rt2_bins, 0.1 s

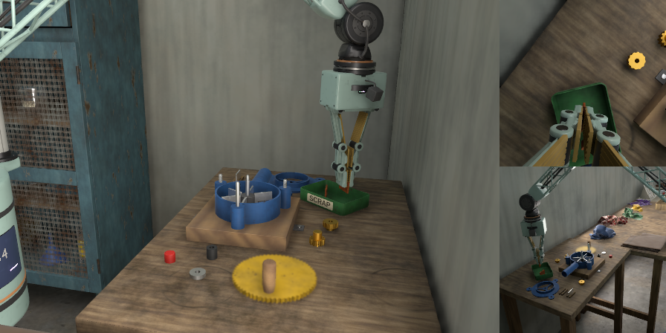R 868 277 76, -1 -1 -100, -86 -51 1, 2. Base. Camera 877 -734 407, -22 93 -30, 97 23 1

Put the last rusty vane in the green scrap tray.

0 128 128 128 128 128 128 255 128 128 128
